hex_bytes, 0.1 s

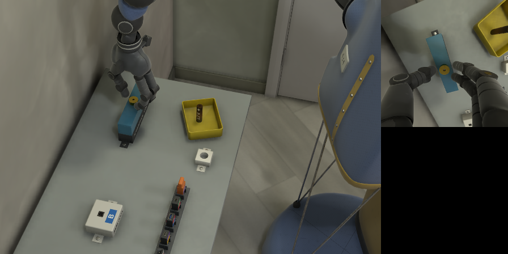R -131 1219 1204, 1 100 0, 81 -1 -58, 34, tips 0 -30 177, 15 28 178, -15 27 178. Camera 2117, 1 74 67, 100 -2 0

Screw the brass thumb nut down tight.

800803811800800800D1980083E8008007BC7FF8007BF803
